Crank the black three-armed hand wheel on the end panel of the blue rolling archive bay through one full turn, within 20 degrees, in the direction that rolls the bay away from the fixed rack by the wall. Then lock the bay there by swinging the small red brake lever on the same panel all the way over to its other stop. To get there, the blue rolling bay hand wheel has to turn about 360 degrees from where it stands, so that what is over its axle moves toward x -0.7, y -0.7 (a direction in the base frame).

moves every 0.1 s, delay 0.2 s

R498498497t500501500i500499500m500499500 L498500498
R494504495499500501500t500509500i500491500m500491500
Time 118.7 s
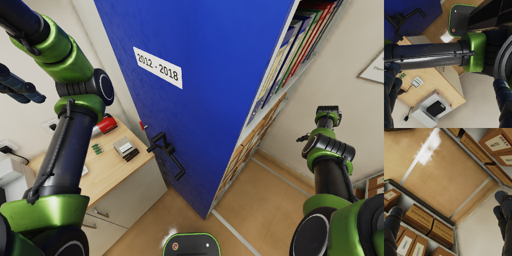C548 R669670359500600500497500600126t500425646i512574647m488574647e613599311 L438532278500600500503500400126t500575645i512426647m488426647e431553332

R489513492498500502500t500512500i500488500m500488500
R481526487496500503500t500511500i500489500m500489500
R473538482494500504500t500510499i500490499m500490499
R467547478493499505500t500511500i500489500m500489500
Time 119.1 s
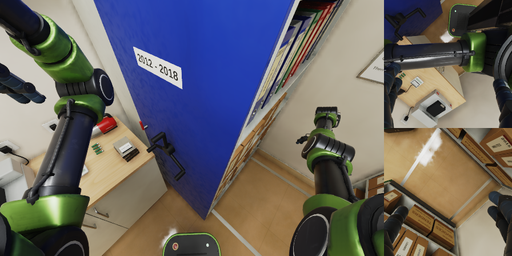C548 R666675358498600497497503600106t500438646i512561647m488561647e613600311 L438532278500600500503500400126t500575645i512426647m488426647e431553332

R463553475493498506500t500511500i500489500m500489500
R461557474493497506500t500512500i500488500m500488500
R460558473494497506500t500511500i500489500m500489500
R459559473496496506500t500511500i500489500m500489500
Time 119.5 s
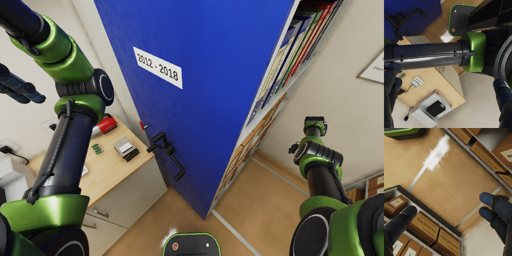C548 R656690352492599490495509599082t500450646i512549647m488549647e608610309 L438532278500600500503500400126t500575645i512426647m488426647e431553332

R458559473497496505500t500511500i500488500m500488500
R458558474498495505500t500512500i500488500m500488500
R457557474499495504500t500501500i500499500m500499500
R456556474500494504500t500509498i500493499m500493499
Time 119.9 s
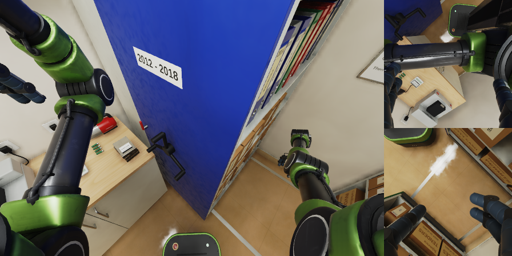C548 R644708344487598485490513599055t500463646i512535647m488535647e602621305 L438532278500600500503500400126t500575645i512426647m488426647e431553332

R455556474501494504500t500505500i500495500m500495500
R454555473502494503500t500510498i500492499m500492499
R453554473502494503500t500519495i500485497m500485497
R451553472503493503500t500499500i500499500m500499500
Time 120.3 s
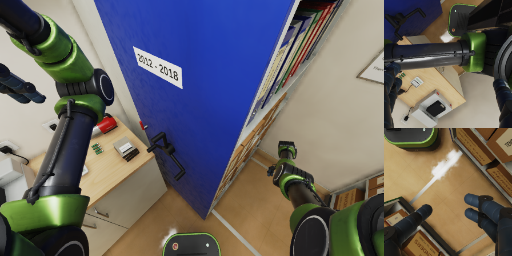C548 R629728336484597485482512598038t500472644i512528646m488528646e594633299 L438532278500600500503500400126t500575645i512426647m488426647e431553333

R451551472503493503500t500494502i500503501m500503501
R450549470504492502500
R449547469505492502500
R447545467506491502500
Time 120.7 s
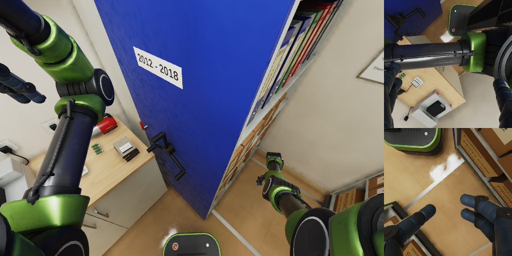C548 R616743328482597486476509597039t500471645i512527646m488527646e584643290 L438532278500600500503500400126t500575645i512426647m488426647e431553333

R446542466506491502500i500501500m500501500
R444539464507491501500
R443536463508490501500
R442532461509490501500
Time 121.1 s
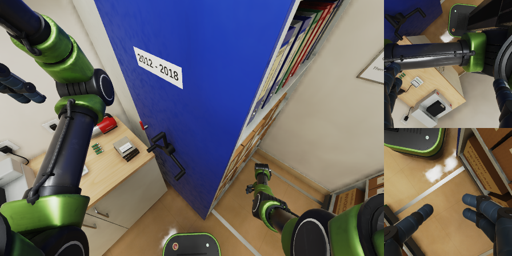C548 R600756319482598490466503594041t500470646i512529647m488529647e573653277 L438532278500600500503500400126t500575645i512426647m488426647e432553333

R442528459509489501500
R441523456510488501500
R440517455511487501500
R440509454513486501500
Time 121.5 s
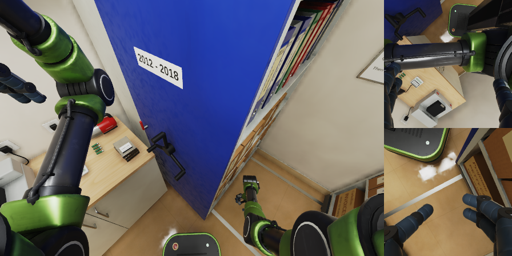C548 R582766307482598497456495589041t500470646i512529647m488529647e562659259 L438532278500600500503500400126t500575645i512426647m488426647e432553333

R440501454515486501500
R440490456517485502500
R440479461518484504500
R441468471518483505500
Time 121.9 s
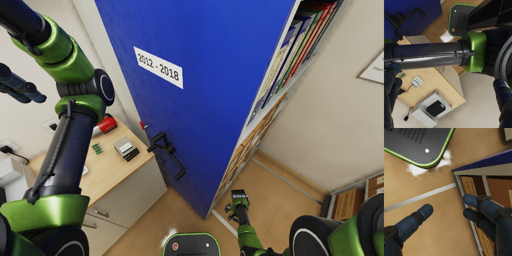C548 R561767292481598510441481578041t500470646i512529647m488529647e556659234 L438532278500600500503500400126t500575645i512426647m488426647e432553333

R442459482518484507500
R443455495517485508500
R442454505515486509500
R442455514513488509500
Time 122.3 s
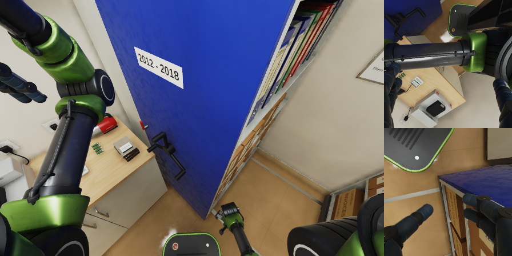C548 R545757287474594522431466564041t500470646i512529647m488529647e564655214 L438532279500600500503500400126t500575645i512426647m488426647e432553334

R441456519510490509500
R440458522508491509500
R438459523507492508500
R438461523506493508500
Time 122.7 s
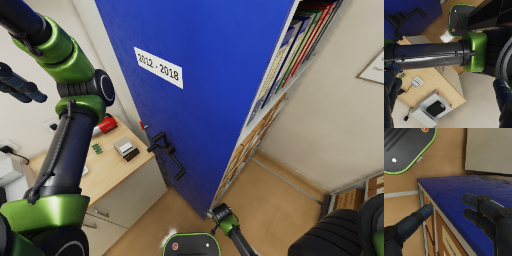C548 R527743293463588530428453551041t500470646i512529647m488529647e574654215 L438532279500600500503500400126t500575645i512426647m488426647e432553333

R438462523506494507500
R439462523505495507500
R439462523505496507500
R439461523504496507500
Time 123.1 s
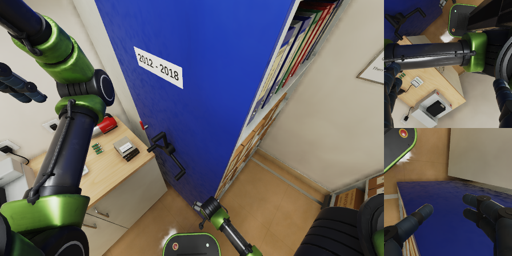C548 R508732300455583533429445543041t500470646i512529647m488529647e574656224 L438532279500600500503500400126t500575645i512426647m488426647e432553333

R439460522504497506500
R440459522504497506500
R441458522505498505500
R442457523505499505500
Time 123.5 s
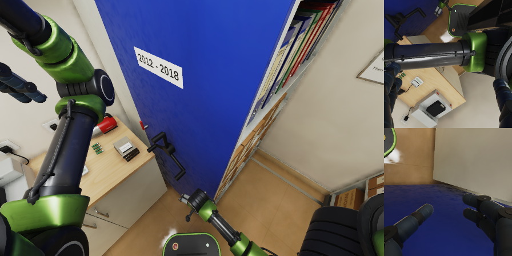C548 R489720307449579535431438538041t500470646i512529647m488529647e567659235 L438532279500600500503500400126t500575645i512426647m488426647e432553333

R444455523505499505500
R445454524505500505500
R447452524506501505500
R449451525507502505500
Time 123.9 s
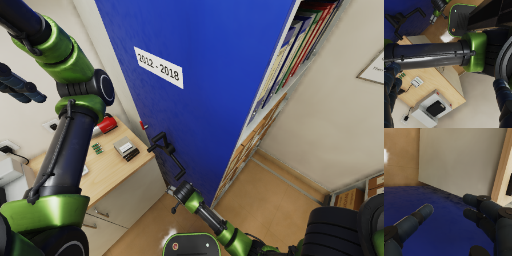C548 R471706315445574538434433534041t500470646i512529647m488529647e557660245 L438532278500600500503500400126t500575645i512426647m488426647e432553333

R452449526508503505500
R455447528508504505500
R458446530509506505500
R461444531510507506500
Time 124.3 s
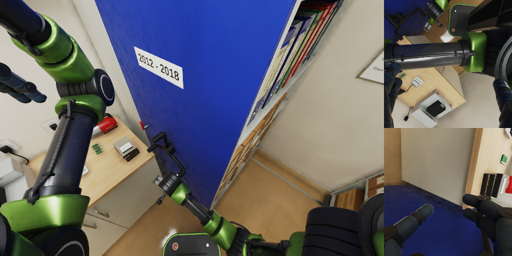C548 R456691323442568545438427530041t500470646i512529647m488529647e545659253 L438532278500600500503500400126t500575645i512426647m488426647e432553333

R465443533511509506500
R469442535512511506500
R473441537514513506500
R478443537516514507500
